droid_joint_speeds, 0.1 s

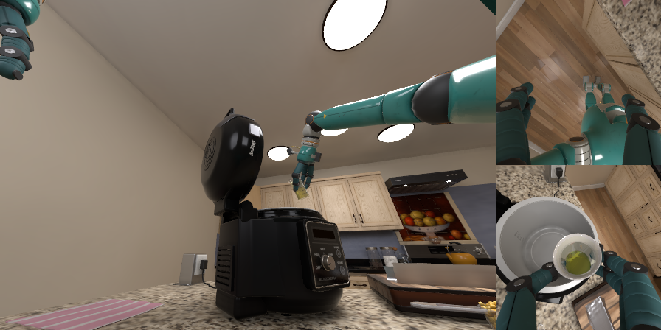R joints -12 136 59 60 -71 81 -107, 590 -444 1271, 61 -7 -79, 33 -88 33, 35, tips 0 -27 145, 12 25 146, -12 26 146. L joints 163 80 -94 94 -47 115 -35, 382 242 1243, 0 0 -100, 0 -100 0, 126, tips 0 75 145, 12 -74 147, -12 -74 147. Torso joints 410. Camera 160 -29 1052, 79 -38 48, -43 -90 0

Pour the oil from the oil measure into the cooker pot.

[-0.28, 0.29, 0.03, -0.51, 0.22, -0.03, -0.43, 0.84, 0.000, 0.000, 0.000, 0.000, 0.000, 0.000, 0.000, 0.000, 0.000, 0.01, 0.00, 0.00, 0.01, 0.01, 0.00, 0.02, 0.00, 0.000, 0.000, 0.000, 0.000, 0.000, 0.000, 0.000, 0.000, 0.000, 0.000]
